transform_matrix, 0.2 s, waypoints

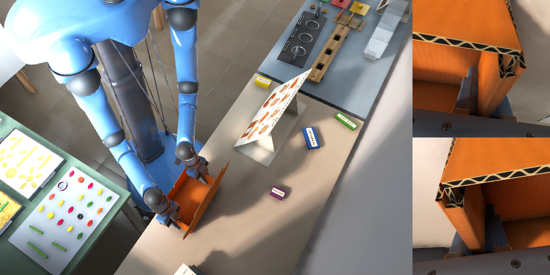R 498 -234 33, 40 10 -91, -30 95 -2, 14. L 428 -8 33, 38 14 -91, -29 96 3, 13. Base. Camera 897 -392 1507, -37 32 -87, 68 73 -2
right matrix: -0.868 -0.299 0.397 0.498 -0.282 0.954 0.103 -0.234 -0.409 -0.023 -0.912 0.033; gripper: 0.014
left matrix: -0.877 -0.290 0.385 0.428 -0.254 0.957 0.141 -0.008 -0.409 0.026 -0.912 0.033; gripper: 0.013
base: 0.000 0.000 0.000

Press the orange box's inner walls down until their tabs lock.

right matrix: -0.851 -0.298 0.433 0.498 -0.292 0.953 0.080 -0.237 -0.436 -0.058 -0.898 0.019; gripper: 0.000
left matrix: -0.869 -0.292 0.400 0.425 -0.238 0.954 0.180 -0.005 -0.434 0.061 -0.899 0.019; gripper: 0.000
